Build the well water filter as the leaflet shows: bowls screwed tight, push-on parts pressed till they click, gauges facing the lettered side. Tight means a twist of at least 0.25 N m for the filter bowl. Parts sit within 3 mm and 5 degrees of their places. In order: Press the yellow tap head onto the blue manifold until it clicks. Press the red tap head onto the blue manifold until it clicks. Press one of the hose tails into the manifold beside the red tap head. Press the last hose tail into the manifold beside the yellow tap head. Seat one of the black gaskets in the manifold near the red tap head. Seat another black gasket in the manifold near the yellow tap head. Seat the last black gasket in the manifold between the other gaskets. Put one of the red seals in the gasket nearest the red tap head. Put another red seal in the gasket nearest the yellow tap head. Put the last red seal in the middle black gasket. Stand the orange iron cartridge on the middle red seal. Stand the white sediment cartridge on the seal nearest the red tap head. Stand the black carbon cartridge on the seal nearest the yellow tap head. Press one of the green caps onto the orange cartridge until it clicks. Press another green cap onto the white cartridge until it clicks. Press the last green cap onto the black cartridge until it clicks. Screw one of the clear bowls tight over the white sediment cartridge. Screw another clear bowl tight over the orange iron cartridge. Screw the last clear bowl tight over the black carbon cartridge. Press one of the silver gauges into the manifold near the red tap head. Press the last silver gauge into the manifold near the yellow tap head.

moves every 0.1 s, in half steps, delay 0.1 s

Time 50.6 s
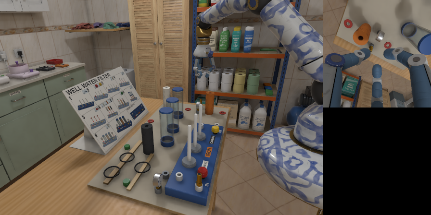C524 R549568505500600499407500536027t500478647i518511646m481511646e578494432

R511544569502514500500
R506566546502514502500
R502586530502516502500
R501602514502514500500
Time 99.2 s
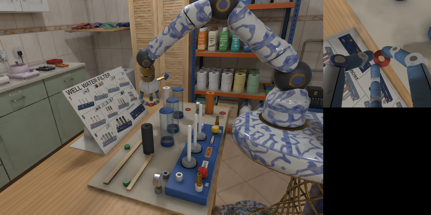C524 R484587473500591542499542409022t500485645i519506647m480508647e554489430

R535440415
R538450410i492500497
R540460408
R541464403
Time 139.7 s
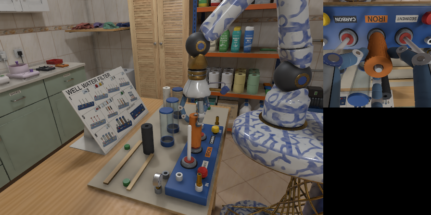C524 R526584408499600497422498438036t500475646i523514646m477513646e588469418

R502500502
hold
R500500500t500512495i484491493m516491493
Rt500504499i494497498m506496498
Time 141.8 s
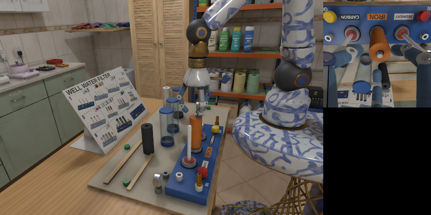C524 R526570411499600497422497438054t500465647i531517646m470517647e596467419

R482458588502504498500
R476470609
R474480618502504500500
R473490622502506500500
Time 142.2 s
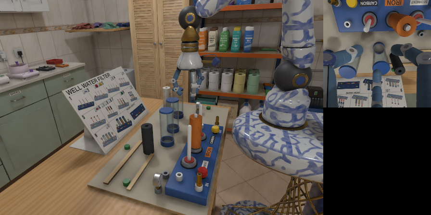C524 R521563433500600497420498440055t500465647i531517646m470517647e594468422

R473498624502506500500
R473504624502504500500e447516521
R473506624504504501500
R473508622504506501500
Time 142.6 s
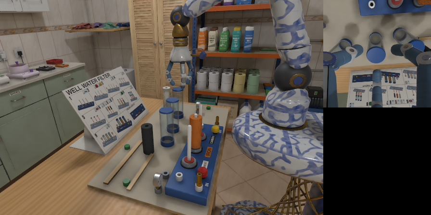C524 R516563460500600497418498443055t500465647i531517646m470517647e583471428

R473512624
R474516626502506502500
R473518624502506502500
R473522622504506501500
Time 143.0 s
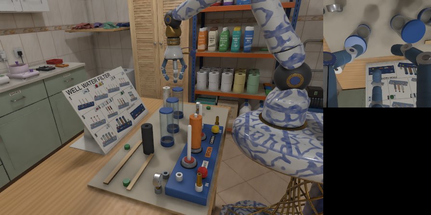C524 R510566487500600498416499446055t500465647i531517646m470517647e570479440

R473526622
R473532620502504502500
R474540616502506502500
R477552605
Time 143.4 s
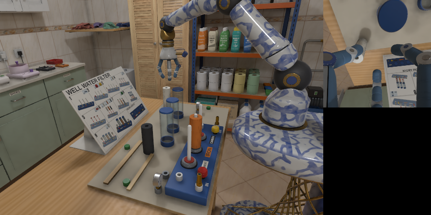C524 R505572513501600499414500449055t500465647i531517646m470517647e558494456

R482562588502504502500
R486562558
R492556528
R496534509
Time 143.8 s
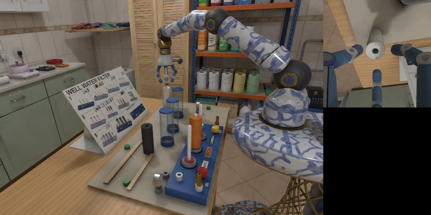C524 R502585527501600499413500451055t500465647i531517646m470517647e554508467

R498512502502500502500
hold
hold
hold
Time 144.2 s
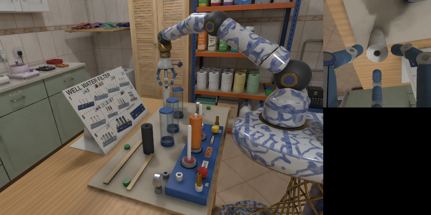C524 R502586527500600500413500451055t500465647i531517646m470517647e554508467

R498500500
hold
hold
hold
R500520500
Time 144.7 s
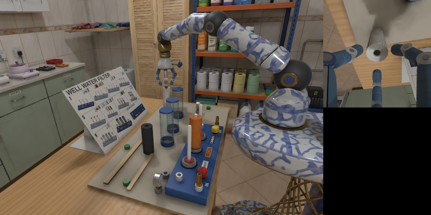C524 R502586527500600500413500451055t500465647i531517646m470517647e553509467

R502540500500502500500
R502546498
R502542498
R502526500
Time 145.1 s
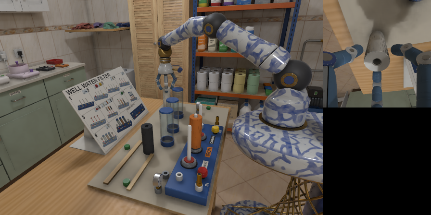C524 R502595527500600500412500452055t500465647i531517646m470517647e552511468

hold
hold
Rt500503500i498499500m502499500
Rt500505500i496498500m504498500
Rt500505500
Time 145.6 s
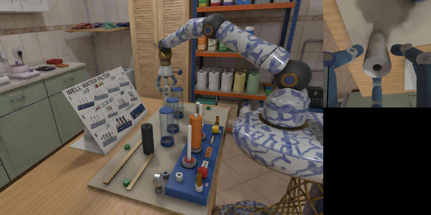C524 R502597527500600500412500452051t500467647i529517646m471517647e552511468

Rt500505500i496498500m504498500
Rt500505500i496498500m504498500
Rt500505500i496498500m504498500
Rt500505500i496498500m504498500
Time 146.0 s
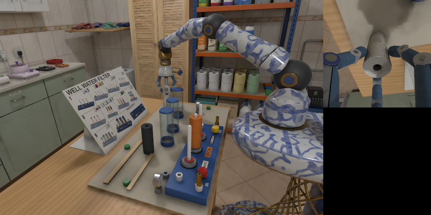C524 R502596527500600500412500452040t500473647i525514647m475515647e552511468

Rt500501500i499500500m501499500
Rt500507497i491495496m509494496
Rt500513494i483490492m517490492
Rt500518492i478487489m522487488
Ri479488490
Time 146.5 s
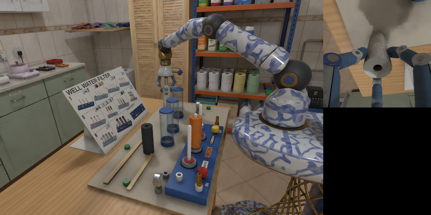C524 R502597527500600500412500452037t500475646i523513646m477514646e552511468

Rm521487490
hold
hold
R500464498
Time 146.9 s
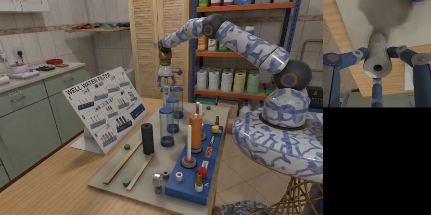C524 R502597527500600500412500452036t500475646i523513646m477514646e552511468

R499426496
R503398487e511462477
R506384478
R508380461
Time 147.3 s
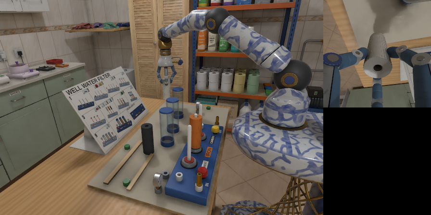C524 R502576524500600500412500452036t500475646i523513646m477514646e555503464

R513384446
R517398427
R522412410
R526430394
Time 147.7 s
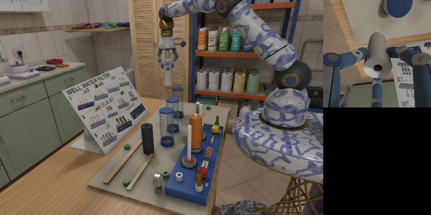C524 R506554509499600501412500452036t500475646i523513646m477514646e563488451

R529448385
R529464379
R531478375
R530486373
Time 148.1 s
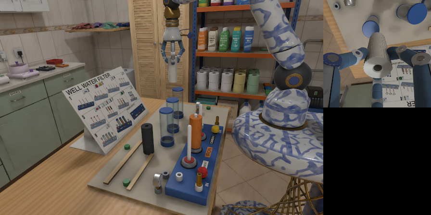C524 R512546483499600501412499452036t500475646i523513646m477514646e577475435

R532492372
R532494372
R532494372
R531494377500500498500
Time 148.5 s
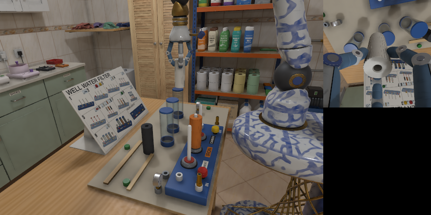C524 R519544456499600501412499452036t500475646i523513646m477514646e593468425

R530496383
R524496403
R518496429
R508498461
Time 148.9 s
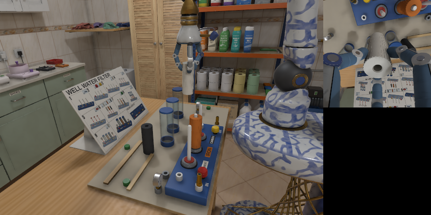C524 R524543435499600501412500452036t500475646i523513646m477514646e603467422

R503500487
hold
hold
R500500500 B500501500
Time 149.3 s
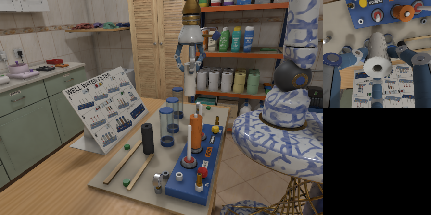C524 R524543433500600500412500452036t500475646i523513646m477514646e603467422

B499507500
B496515500
B494523500
B493529501
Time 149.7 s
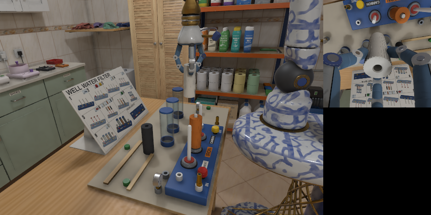C524 R524543427500600500412500452036t500475646i523513646m477514646e602467415

B492534501
B490538500
B490541500
B490541501
